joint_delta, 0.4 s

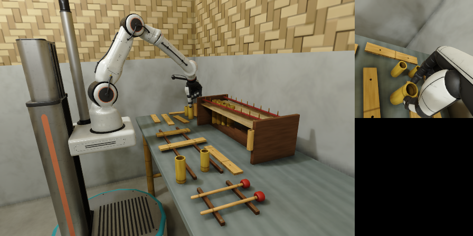R joints -16 25 103 39 39 -92, 622 279 111, 0 0 -100, 50 87 1, 17, tips 21 39 176, 22 94 178, 9 62 99, -14 57 88, -30 57 79. Torso joints 417. Base. Camera 111 -1031 434, 28 91 -29, 95 -31 -4

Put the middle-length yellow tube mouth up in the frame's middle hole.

R499497501498500503485t502523494i503478493m500500493r499501494l500501496 B500500500
